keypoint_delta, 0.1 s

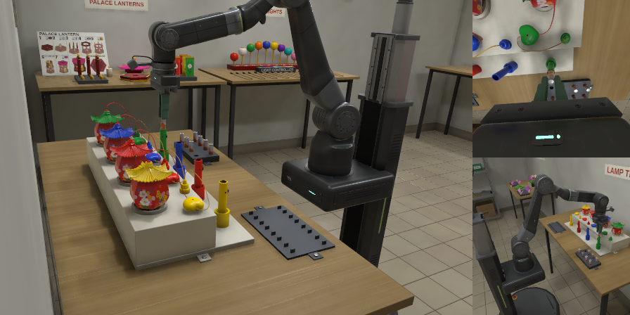R -200 300 1170, -1 100 0, -45 0 89, 13. Base. Camera 460, 2 34 94, 100 -5 0

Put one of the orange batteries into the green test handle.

R500503500498500503502500495
